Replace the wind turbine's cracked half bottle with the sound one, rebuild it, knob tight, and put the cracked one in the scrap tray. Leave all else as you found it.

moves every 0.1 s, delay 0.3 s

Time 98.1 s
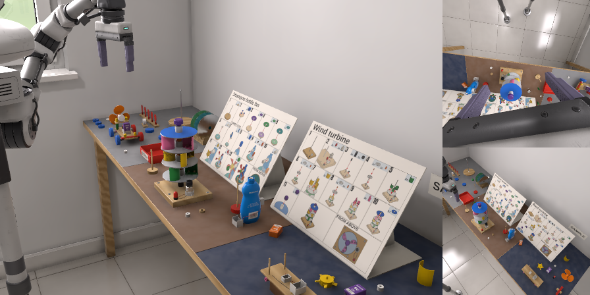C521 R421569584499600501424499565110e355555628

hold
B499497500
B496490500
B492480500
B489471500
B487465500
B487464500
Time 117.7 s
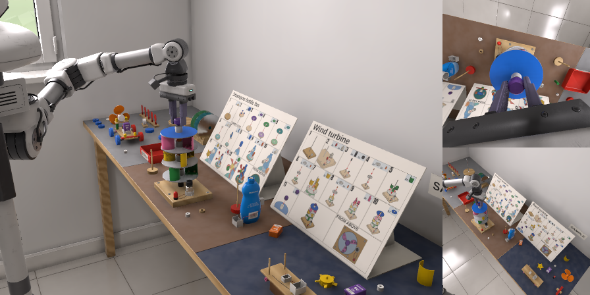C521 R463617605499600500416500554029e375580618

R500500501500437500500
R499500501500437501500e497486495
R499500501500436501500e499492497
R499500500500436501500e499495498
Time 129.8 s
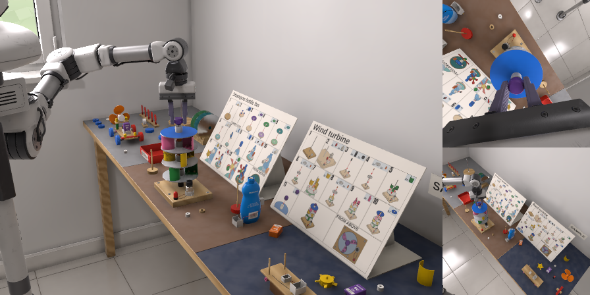C521 R463617605499600500402499482029e374572616

R500499500500436500500
R500499500500437500500e500502501
R499499500500437501500e500501500
R499499500499436500500e501505502
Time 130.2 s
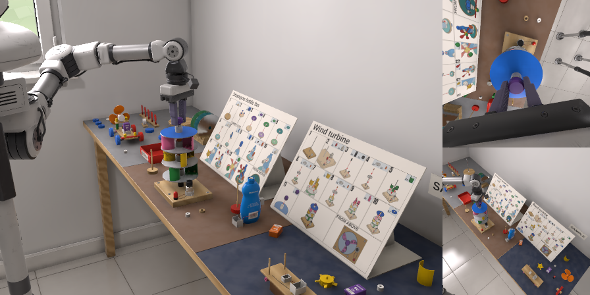C521 R463617605499600500452500412029e373570615

R499499500499436500500e500499500
R500499500499436500500e500497499
R500499500500437501500e500498499
R500499500500437500500e500500500
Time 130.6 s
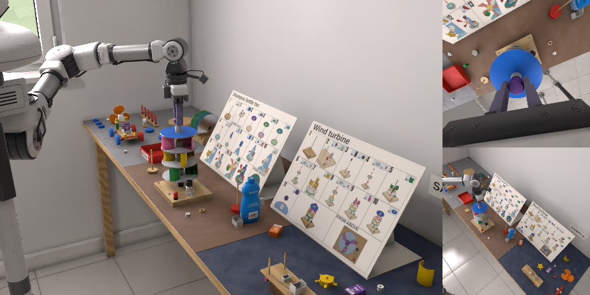C521 R463617605500600500539500408029e373570615

R500499500500436500500e500502501
R499498500500436500500e500500500
R500498500500436500500e500501500
R500498500500437500500
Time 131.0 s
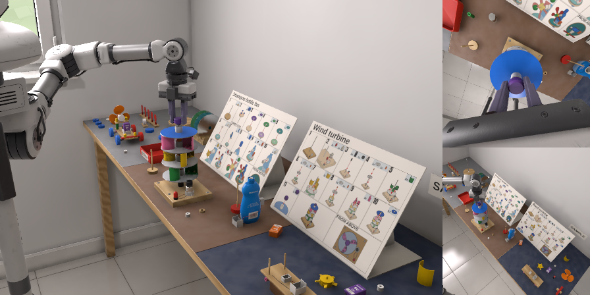C521 R463617605499600500592501462029e373570615

R500498500500437500500e499495498
R500498500500438500500e499496499
R500498500499456500500
R499500501500480500500
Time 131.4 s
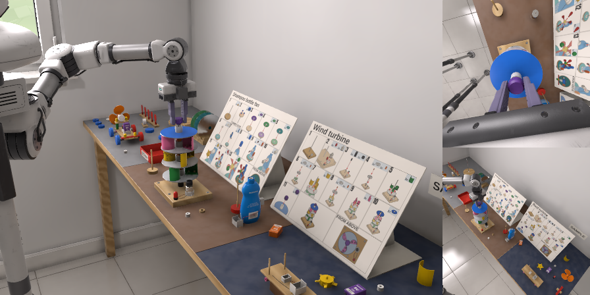C521 R463617605499600500581500558029e373569615

hold
hold
R500492500
R499485501
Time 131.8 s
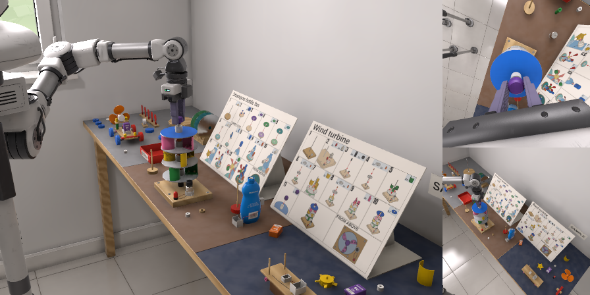C521 R463616605500600500543500590029e373568614

R493481504500503500500
R485484509500505500500
R473494518500510500500
R462506524500513500500e463514506
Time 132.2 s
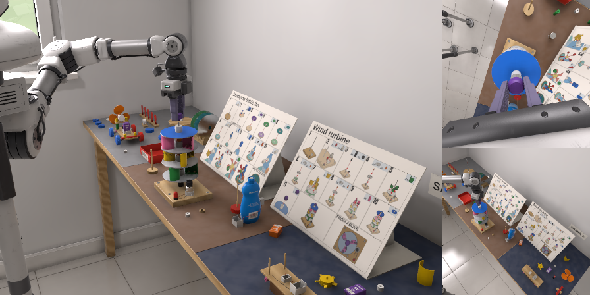C521 R462612605500600500543500590029e373566613

R457519527500515500500
R459528526500515500500
R466538521500513500500
R473546516500509500500
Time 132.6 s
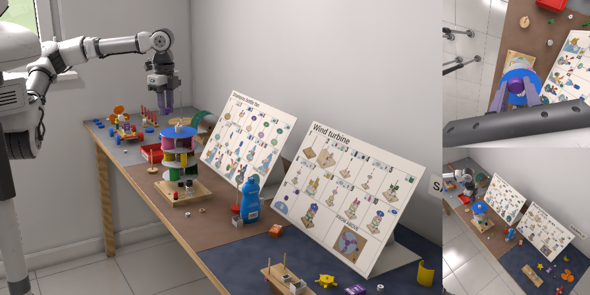C521 R450611613500600500556500583029e363567614

R480552511500507500500
R486555508500505500500
R490557505500504500500e490532505
R493557504
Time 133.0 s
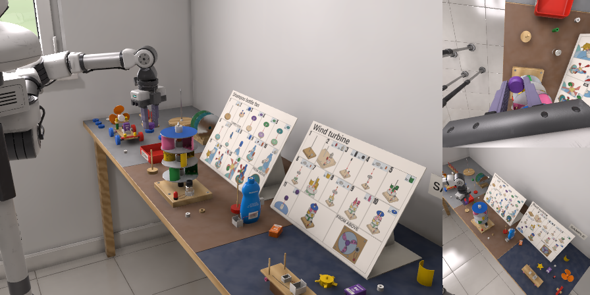C521 R438625621500600500568500573029e347578616

R496555502500501500500
R498550501500501500500
R499539500
R499526500
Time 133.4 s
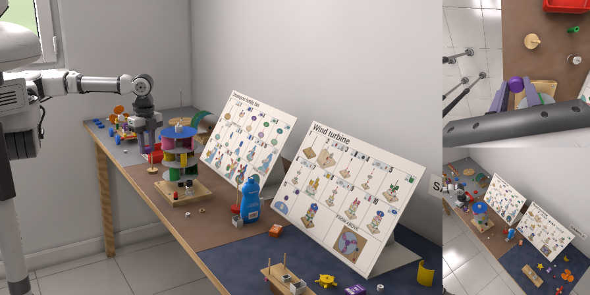C521 R433651624500600500572500569029e342590618

R500513500
hold
hold
hold
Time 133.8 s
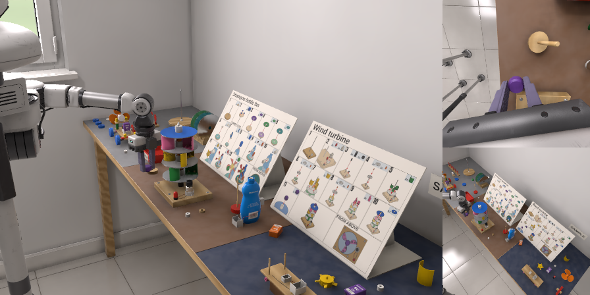C521 R432666624500600500573501568029e342598619

hold
R499505500
R499511500501500500500
R500518499
R500520499
R500516500
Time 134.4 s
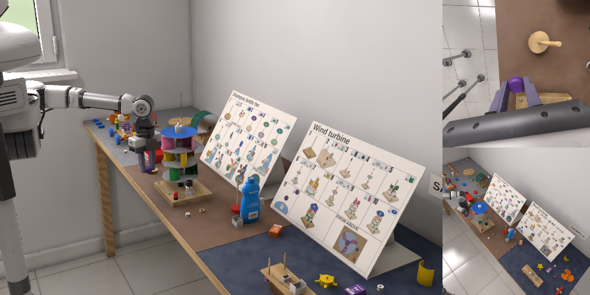C521 R432667624500600500573500569029e342599619

R500511500
R500506500
R500503500500500500513
hold
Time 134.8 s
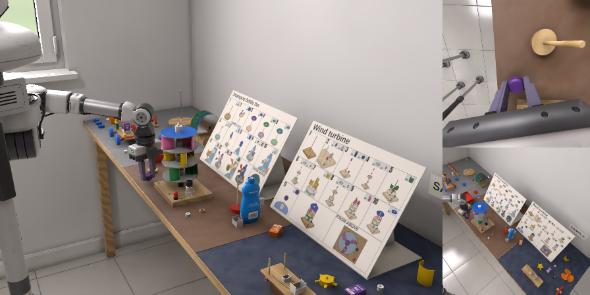C521 R432674624500600501573500569029e342602619

hold
hold
hold
hold
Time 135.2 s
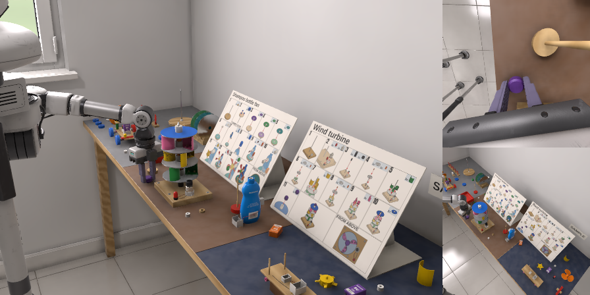C521 R432676624500600501573500569029e343603619

R500492500
R500483500
R500470501
R500461500
R501452500500501500500e499480498
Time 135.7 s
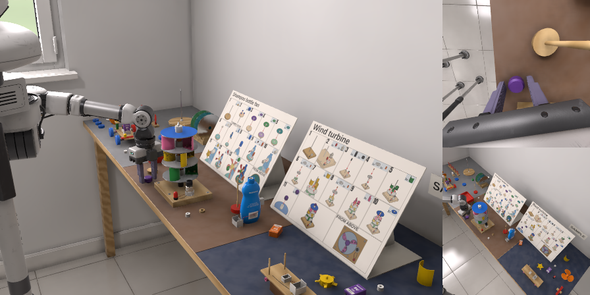C521 R432675624500600501573500569042e342602619

R502446499
R505443498500502500500
R507443496500503500500
R510444494500505500500
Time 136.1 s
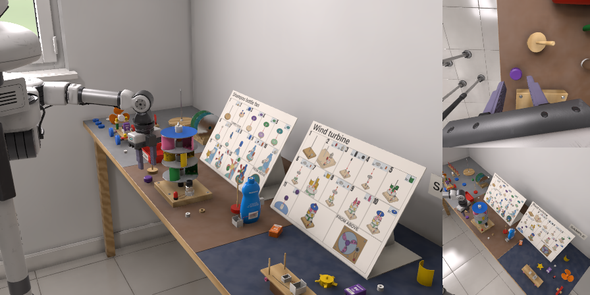C521 R432660624500600501573500568042e342595619

R514445492500507500500
R520448488499510501500
R526454484499513501500
R535464479500517500500
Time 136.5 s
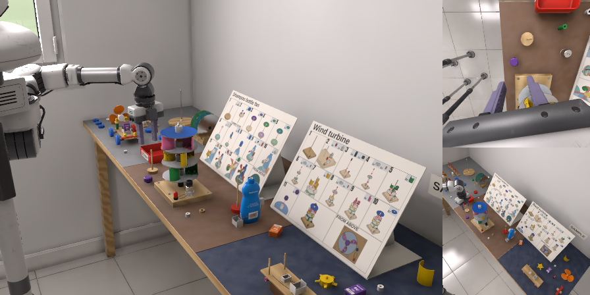C521 R435636622500600501576499565042e344584617

R541473475500520500500e545492501
R543482473500521500500
R539489476500519501500
R528498483500514500500
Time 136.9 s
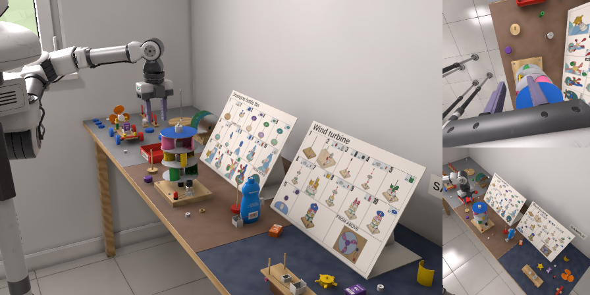C521 R446617616500600500587500550042e356575617

R516507490500508500500
R506517496
R502523498
R500524500
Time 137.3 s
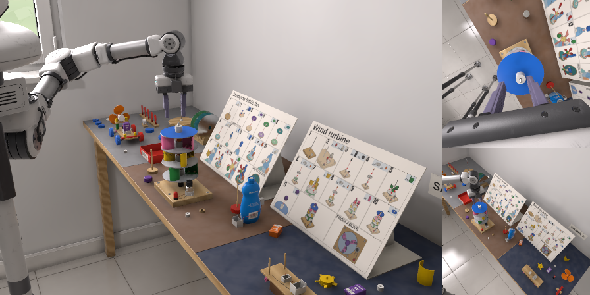C521 R460611606499600500596501527042e373573616

R500520500
R500512500
R500505500500500500478
hold
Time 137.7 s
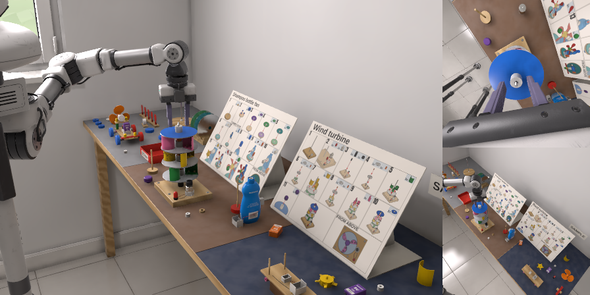C521 R463619605499600500597501523042e374577617

R500500500
hold
hold
hold
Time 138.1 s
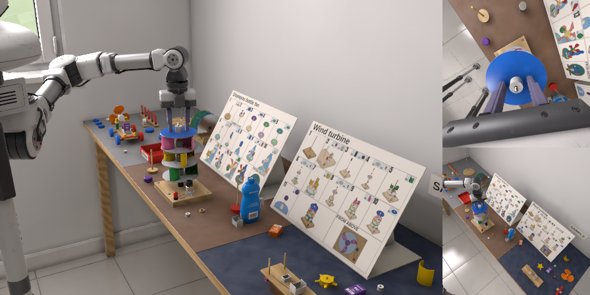C521 R463623605499600500597501523042e374578618

hold
hold
R500493500500500500495
R500485500
R500476500
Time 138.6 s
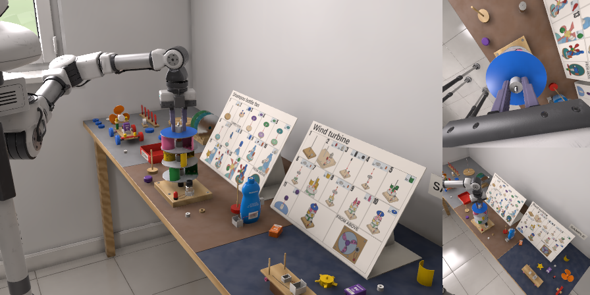C521 R463623605499600500597501523023e374578618

R500472500
R502472497500501500500
R505475492500502500500
R512484479500505500500
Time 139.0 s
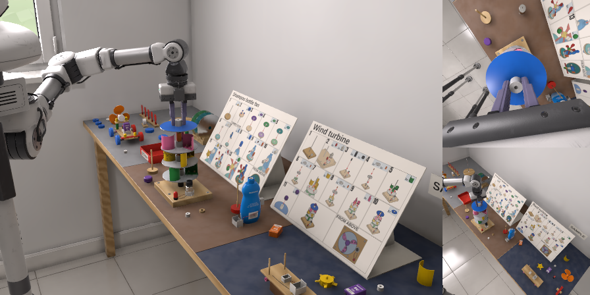C521 R463616605499600500597501523023e374576617

R519493467500508500500
R524503457500510500500e531502494
R526509454500511500500
R527514454500511500500
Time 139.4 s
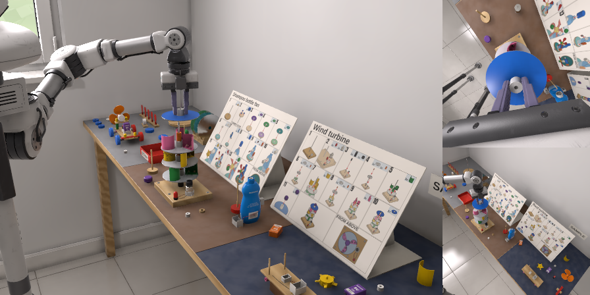C521 R465608601499600500598501520023e378571615

R527515454500511499500
R526517454499511499500
R525518454499511499500
R526519455500510500500
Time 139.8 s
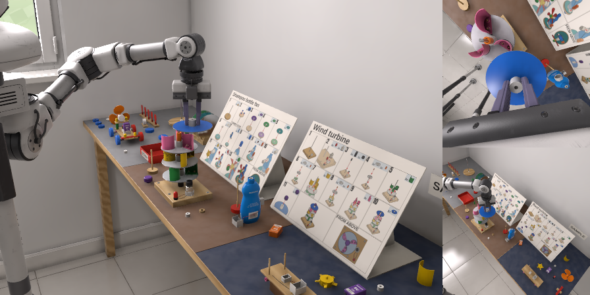C521 R476611581499600500600501503023e391571611

R526519455500510500500
R526520455500511499500
R525522456500511499500
R525523456500510499500e536514477
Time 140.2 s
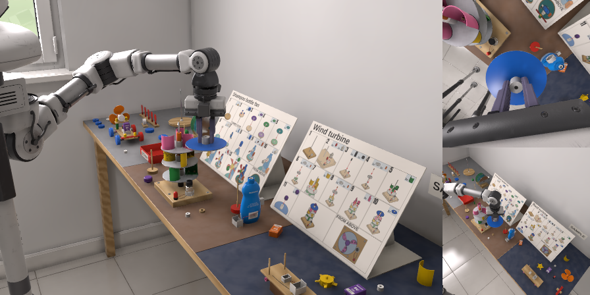C521 R487619562499600500599501488023e406573606

R524524456500510500500e535517476
R524526458500510500500
R523528459500510499500
R522531460500509499500
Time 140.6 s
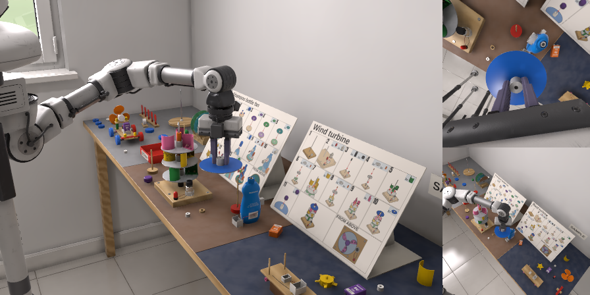C521 R498628544500600500596500473023e421578597

R521533462499509499500
R520537466499508500500
R518541470500507500500
R514543476500506499500
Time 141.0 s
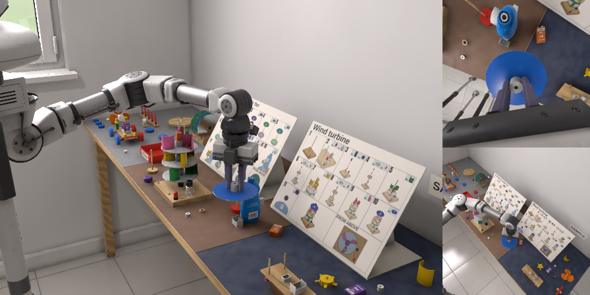C521 R507640527500600500592501460023e435584585

R509542482500504499500
R505533491500502499500
R502523496
R501511500
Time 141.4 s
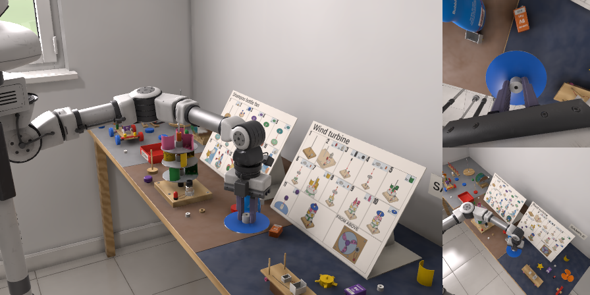C521 R514657515500600500588500452023e444593575

R500504500
R500500500
hold
R500500500
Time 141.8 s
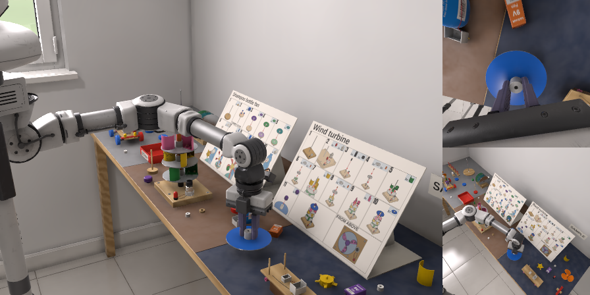C521 R515665514500600500587500451023e445599572

R500505500
R500512500500500501500
R500519499
R499522499
R499518500
R500512500
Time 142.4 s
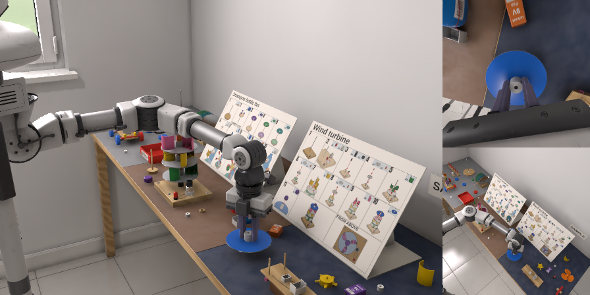C521 R515668514500600500587500451023e445600572

R500507500
R500504500500501500517
hold
hold
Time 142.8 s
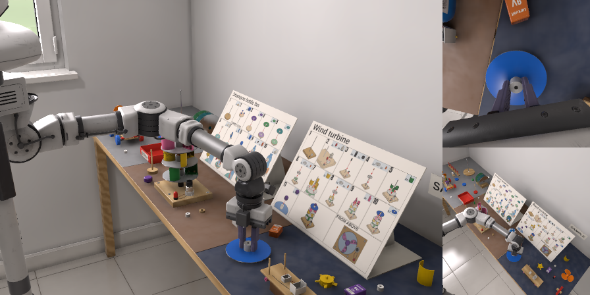C521 R515675513499600500587501451023e446604572

hold
R500501500
hold
hold
